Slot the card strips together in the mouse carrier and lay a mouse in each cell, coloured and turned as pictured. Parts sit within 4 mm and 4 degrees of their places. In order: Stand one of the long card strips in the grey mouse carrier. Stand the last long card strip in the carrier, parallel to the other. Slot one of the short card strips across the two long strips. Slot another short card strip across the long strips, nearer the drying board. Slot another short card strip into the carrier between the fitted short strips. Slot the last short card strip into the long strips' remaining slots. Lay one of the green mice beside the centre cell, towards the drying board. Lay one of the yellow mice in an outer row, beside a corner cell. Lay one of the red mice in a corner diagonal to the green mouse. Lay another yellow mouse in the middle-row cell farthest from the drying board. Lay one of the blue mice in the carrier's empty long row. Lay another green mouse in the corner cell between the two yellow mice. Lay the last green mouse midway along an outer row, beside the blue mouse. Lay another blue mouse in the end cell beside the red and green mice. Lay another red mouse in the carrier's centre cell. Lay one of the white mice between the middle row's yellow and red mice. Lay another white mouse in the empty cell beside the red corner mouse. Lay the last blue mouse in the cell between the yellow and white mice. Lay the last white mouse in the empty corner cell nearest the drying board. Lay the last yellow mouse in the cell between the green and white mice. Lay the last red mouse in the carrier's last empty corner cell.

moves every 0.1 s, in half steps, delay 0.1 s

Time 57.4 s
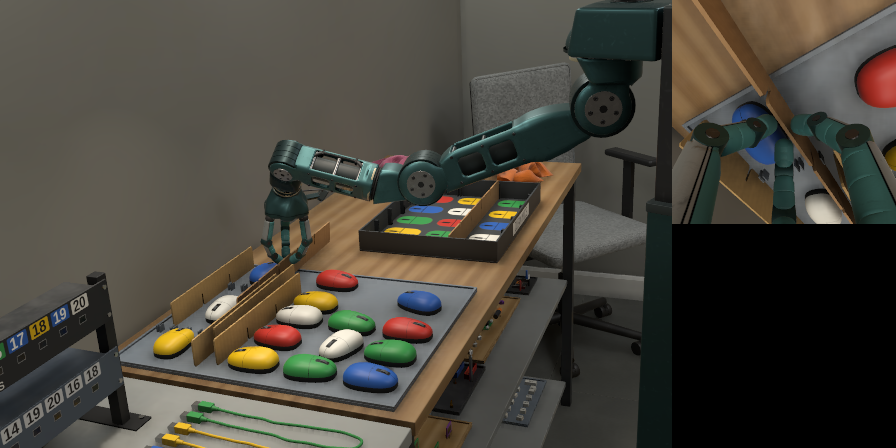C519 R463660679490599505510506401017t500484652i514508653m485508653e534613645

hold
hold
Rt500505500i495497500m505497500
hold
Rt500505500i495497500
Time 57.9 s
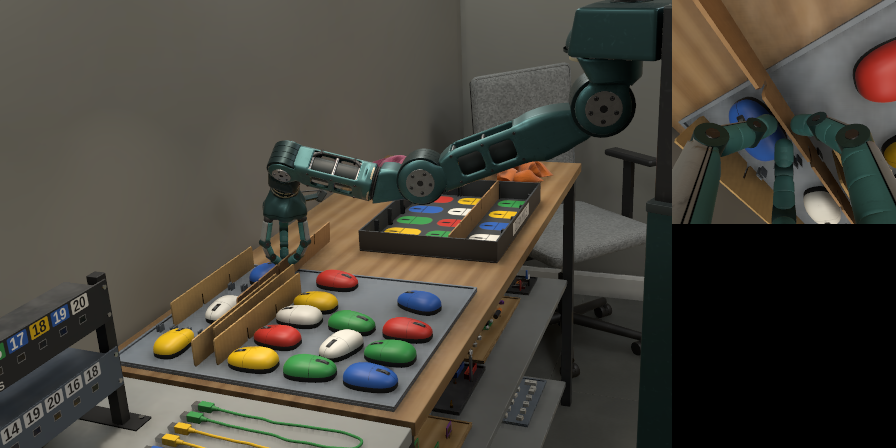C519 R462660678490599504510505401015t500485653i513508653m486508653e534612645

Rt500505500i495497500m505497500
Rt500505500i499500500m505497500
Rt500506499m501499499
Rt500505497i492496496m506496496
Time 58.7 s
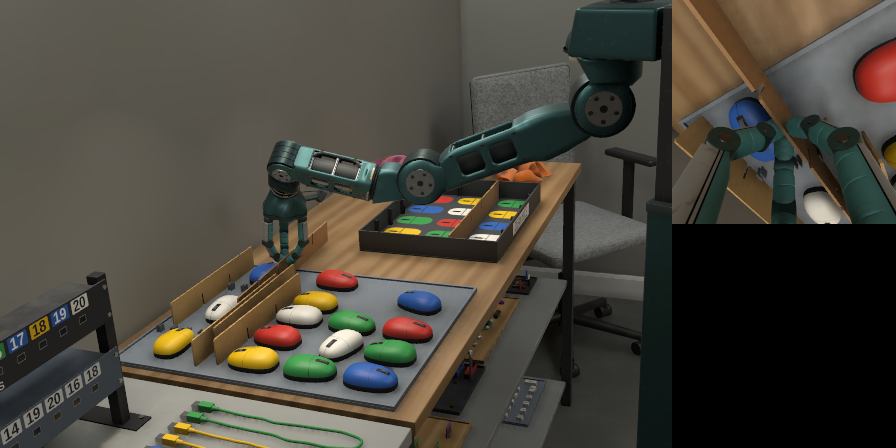C519 R462660678490599504510505401000t500493652i509505653m494503652e534612645

R500490500
R500476500
R500458500
R500444500
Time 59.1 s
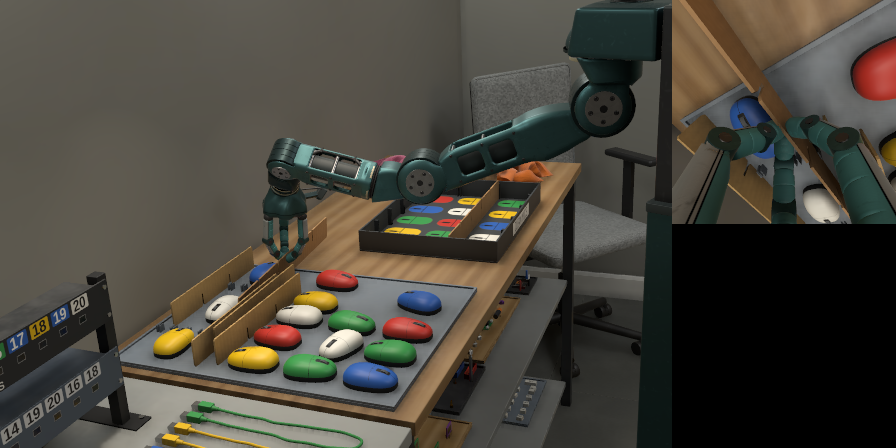C519 R462658678490599504510505401000t500493651i509505653m494503651e533612645

R500432500
R500444500
R500472500
hold
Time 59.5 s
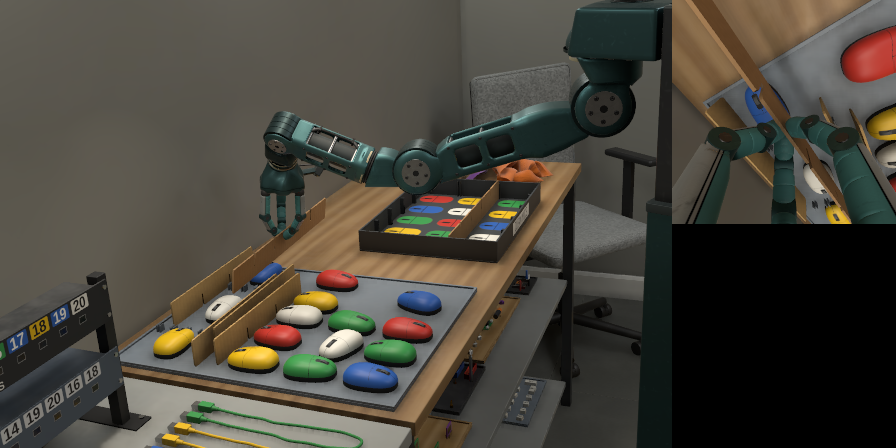C519 R462645678490599504510505401000t500493651i509505653m494503651e532607645

hold
R500494500
R503488503
R516486516499502498500
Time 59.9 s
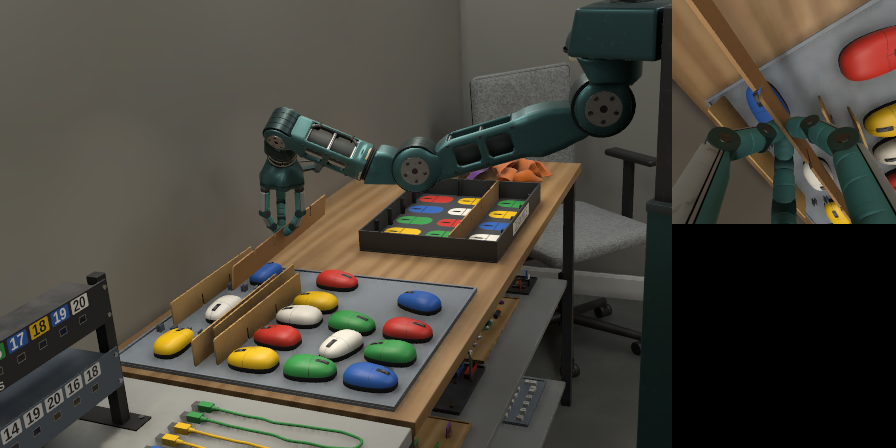C519 R462644678490599504510505401000t500493651i509505653m494503651e531606645

R529490533497504497500
R545492548497504497500
R558492561496504495500
R570494572496504495500
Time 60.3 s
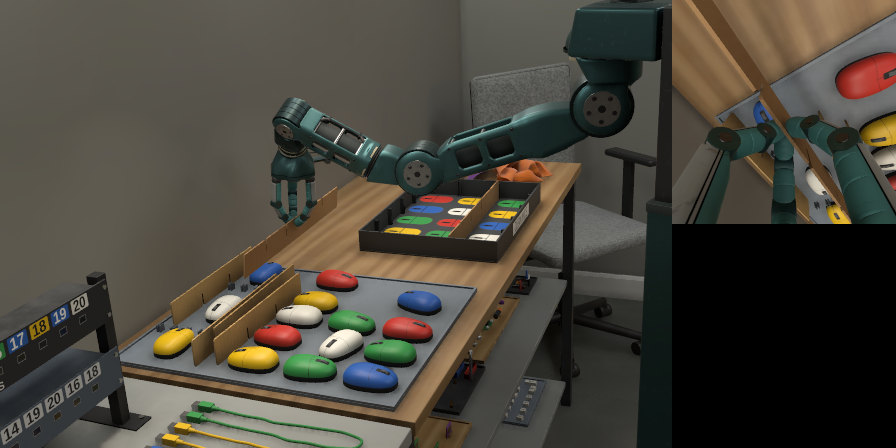C519 R472641688493600503507503400000t500493651i509505653m494503651e535611651

R578494580496504495500
R588494585498502494500
R594496589498502494500
R598498594496502495500
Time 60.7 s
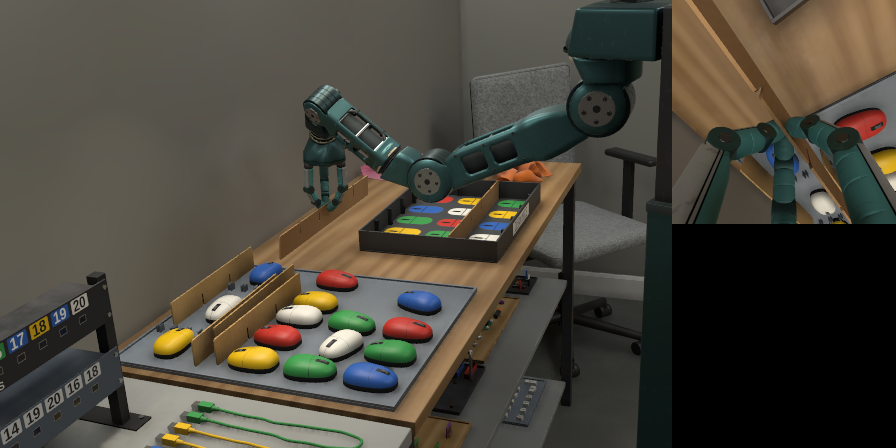C519 R488640704496600501506501400000t500493651i509505653m494503651e540616660

R600498596496502495500
R604498595
R604500595499500496500
R601502591499498496500
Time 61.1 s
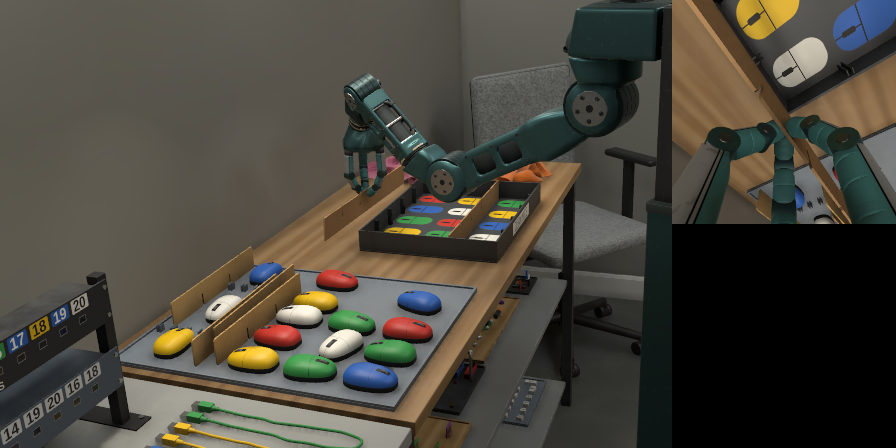C519 R510640724499600499504499400000t500493651i509505653m494503651e551622673

R600504588499498496500
R596506582499498496500
R588506579
R579508569501498497500
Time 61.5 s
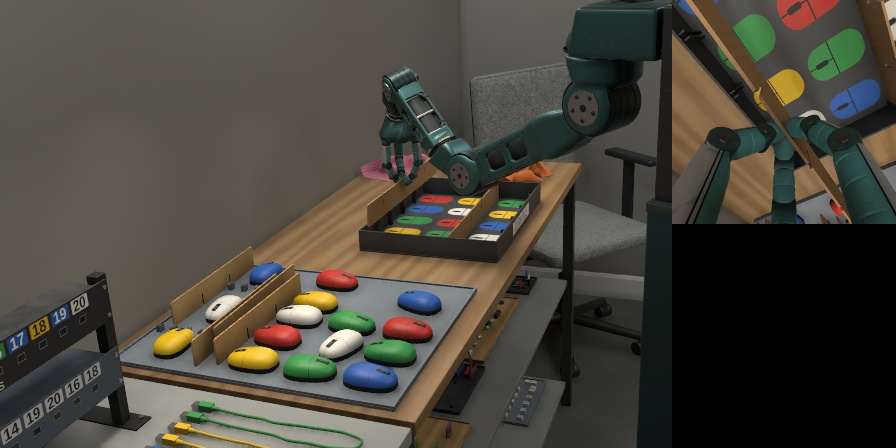C519 R532641743501600497506497400000t500493651i509505653m494503651e563623685

R569510558501498497500
R557514545
R543516535501498497500
R523520518
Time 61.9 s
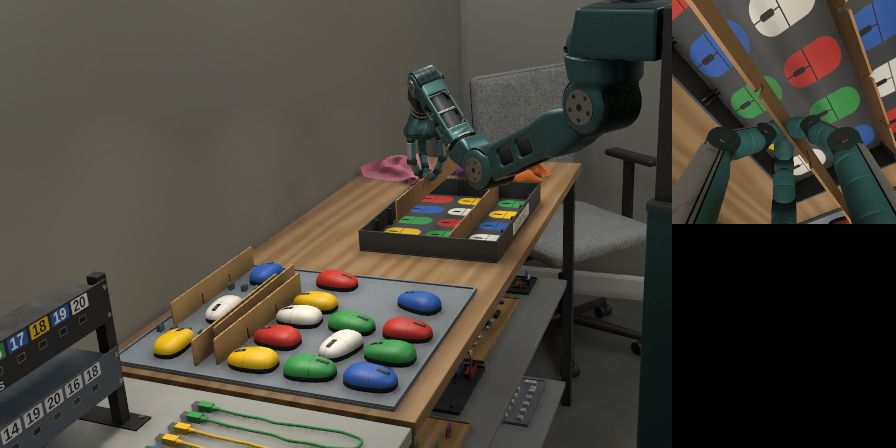C519 R546643755503600497507497400000t500493651i509505653m494503651e573623692

R506522504502500499500
R497514499
hold
hold
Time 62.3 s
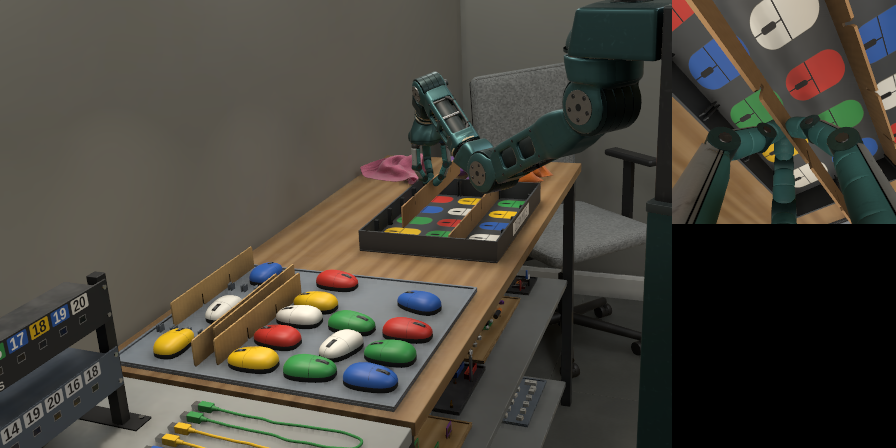C519 R548647756503600498507498400000t500493651i509505653m494503651e575625692

hold
R499504498
R499508498
R499510498501498497500
R500510500
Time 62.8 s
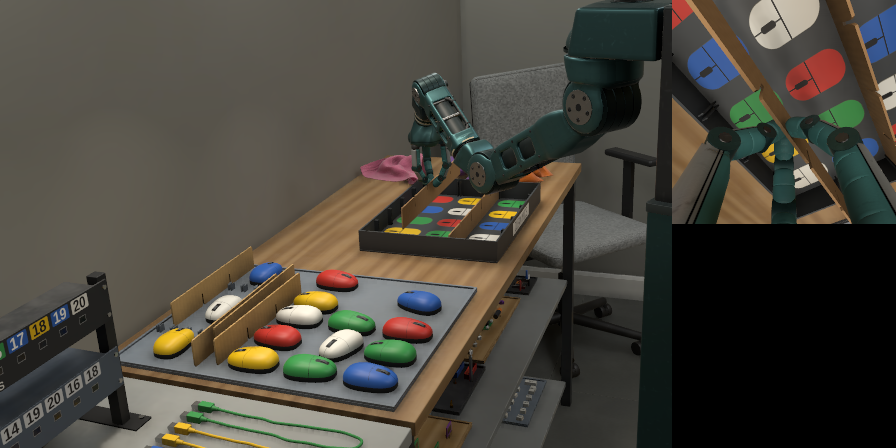C519 R548648756503600498507498400000t500493651i509505653m494503651e575625691

R500510500500500500500
R500510500
R499508498
R499506496
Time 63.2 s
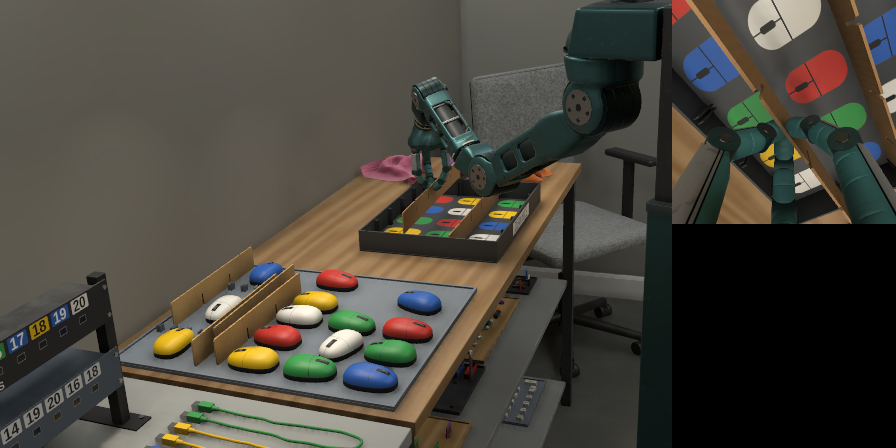C519 R548650756504600499508498400000t500493651i509505653m494503651e575626691

R499506496
R500506500
R501508502
R501512502498500501500
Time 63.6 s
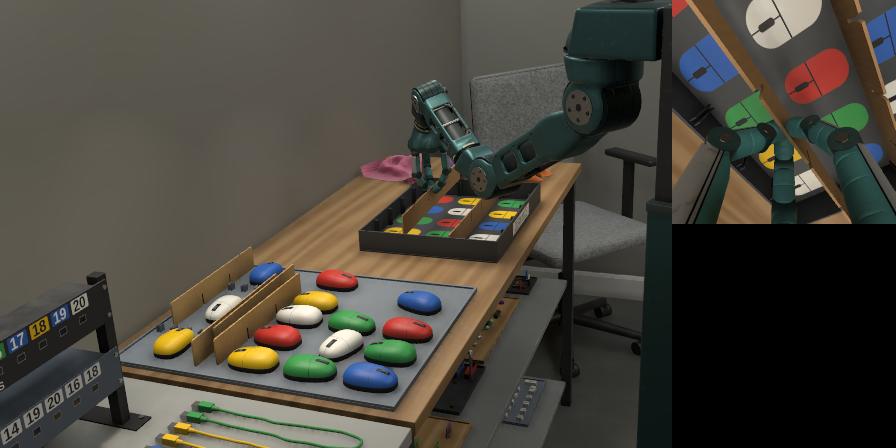C519 R548651756504600499508498400000t500493651i509505653m494503651e575627690

R501514502496500501500
R501514502
R501510502
hold
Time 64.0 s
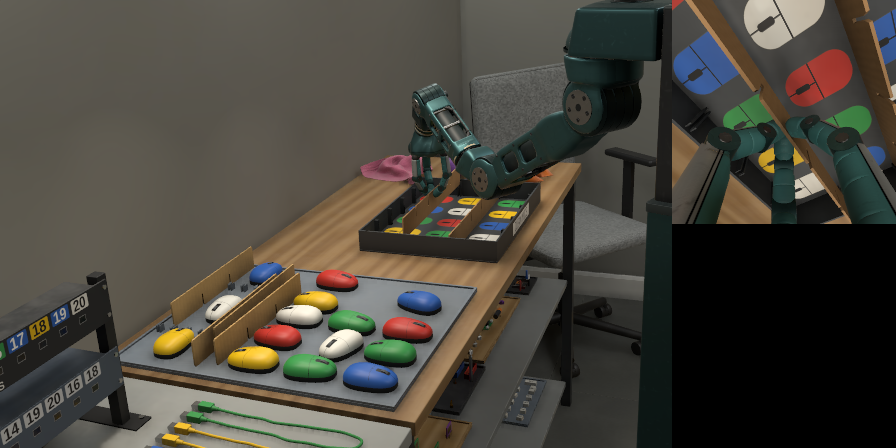C519 R548654756504600497508497400000t500493651i509505653m494503651e576628690

hold
hold
R500510500
R499520498
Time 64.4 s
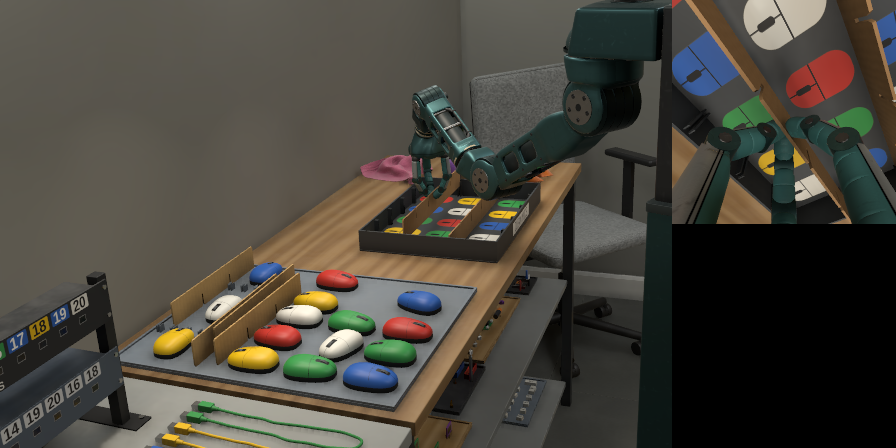C519 R548655756503600497508497400000t500493651i509505653m494503651e576628690

R500524500
R501522502
R500520500
R500516500
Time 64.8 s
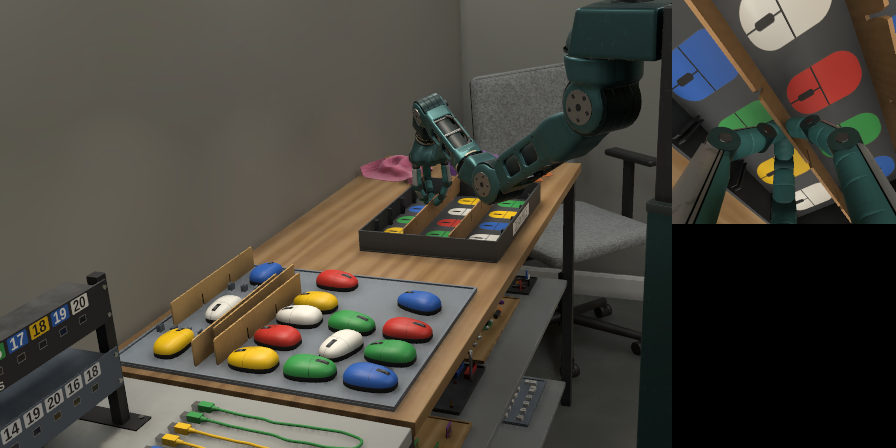C519 R548660756503600497508497400000t500493651i509505653m494503651e577630689

R500510500
R500506500
hold
hold
Rt500516490i475485481m521488484
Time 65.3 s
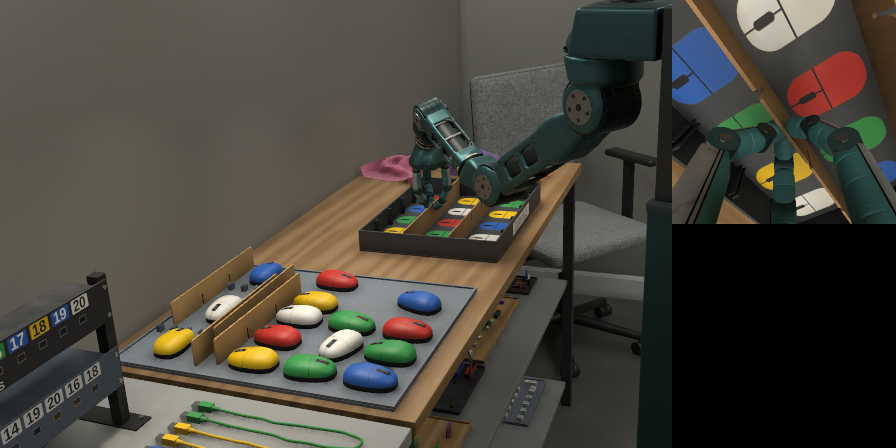C519 R548662756503600497508497400000t500493651i509505653m494503651e577631688

Rt500504496i488493491m508495493
Rt500491500i503502498m493504500
Rt500486501i509505499m488507501
Rt500486502i510506500m486508502
hold
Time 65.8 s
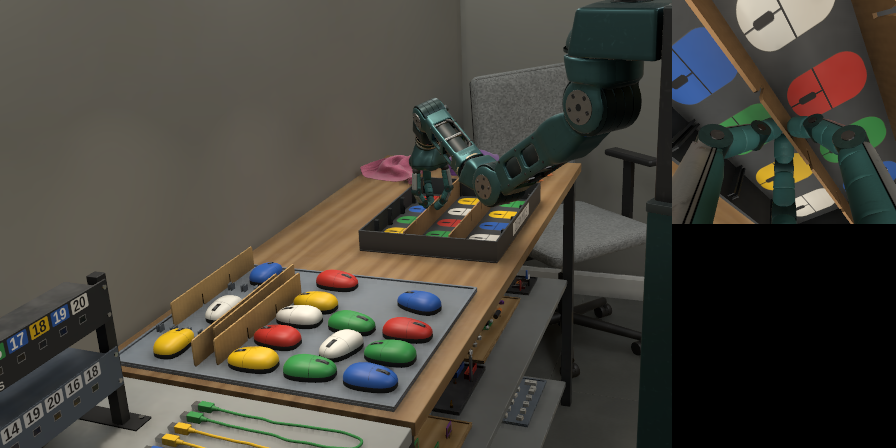C519 R548662756504600497508497400010t500486651i512507651m490506651e577631688

Rt500498501i503502501m496502501
Rt500501500
R500490500i499499500m501499500
R500470500
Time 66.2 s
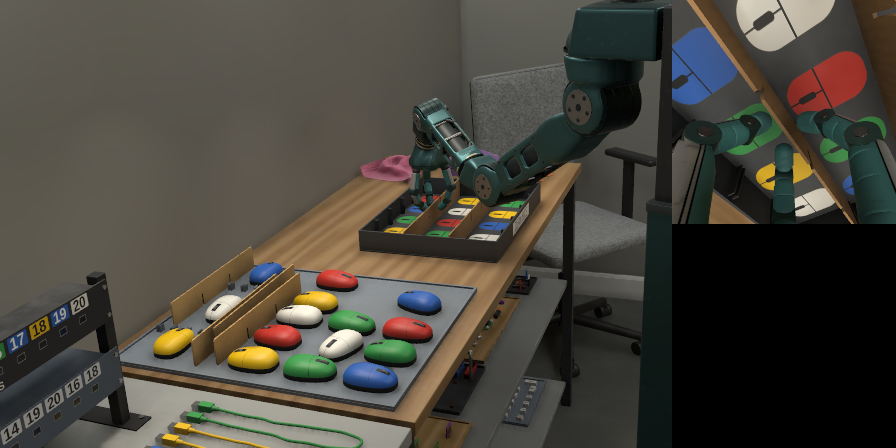C519 R548662756504600497508497400027t500478653i519511653m481511652e577631688

R492458494501498502500
R480460483501492504500
R463466470502486506500
R449470460502480508500
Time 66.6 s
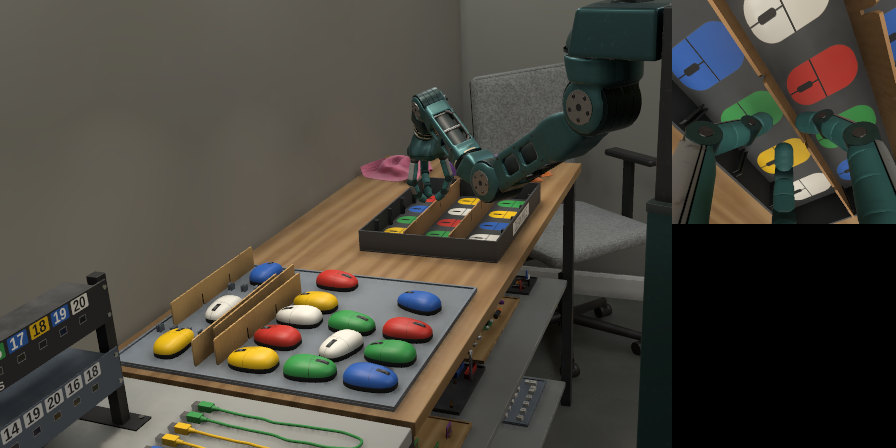C519 R546655755502600498510498401026t500479653i518511652m482511652e575629689

R438474451505476509500
R427478442506472511500
R418480434506470511500
R412482430507468510500
